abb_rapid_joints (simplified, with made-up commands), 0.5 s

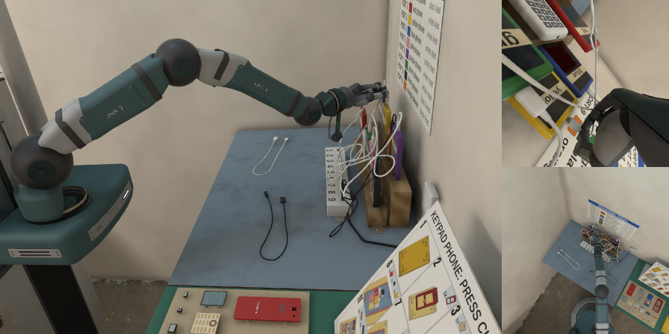R joints -32 59 68 -43 -95, 802 417 253, 99 -10 13, 10 100 -1, 0, tips 17 39 107, 19 52 108, 6 45 63. Torso joints 624. Base. Camera 611 -655 606, -17 87 -46, 99 13 -11
MoveAbsJ [-31.7,59.5,67.6,-42.7,-95.3], v10, fine, tool0;
g_MoveTo 0.0;
Set_thumb [17.1,39.3,106.8];
Set_index [19.1,51.9,108.4];
Set_middle [6.4,45.1,63.2];
Set_torso [623.6];
Set_base [0.0,0.0,0.0];

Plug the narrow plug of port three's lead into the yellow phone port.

MoveAbsJ [-31.4,60.7,67.3,-44.9,-93.7], v20, fine, tool0;
Set_thumb [20.4,58.5,93.5];
Set_index [23.1,34.8,95.4];
Set_middle [6.4,45.2,63.2];
